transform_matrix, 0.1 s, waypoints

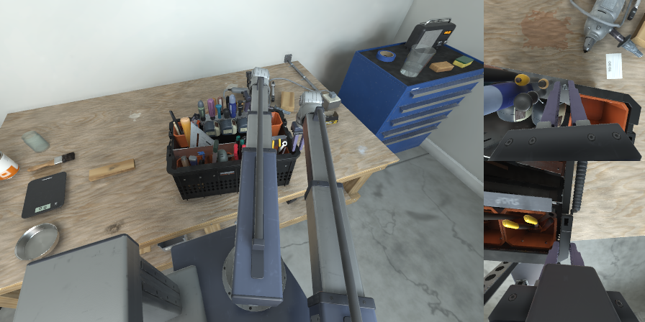R 415 588 240, 0 -1 -100, 99 -17 0, 21. L 302 883 258, -3 38 -92, 100 10 0, 15. Camera -15 75 934, 21 59 -78, 94 -33 0
right matrix: 0.172 0.985 0.003 0.415 0.985 -0.172 -0.005 0.588 -0.004 0.004 -1.000 0.240; gripper: 0.021
left matrix: -0.093 0.995 -0.035 0.302 0.918 0.099 0.384 0.883 0.385 0.004 -0.923 0.258; gripper: 0.015

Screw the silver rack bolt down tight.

right matrix: 0.179 0.984 -0.003 0.415 0.984 -0.179 0.000 0.589 0.000 -0.003 -1.000 0.240; gripper: 0.018
left matrix: -0.093 0.995 -0.035 0.303 0.919 0.099 0.382 0.883 0.384 0.003 -0.923 0.257
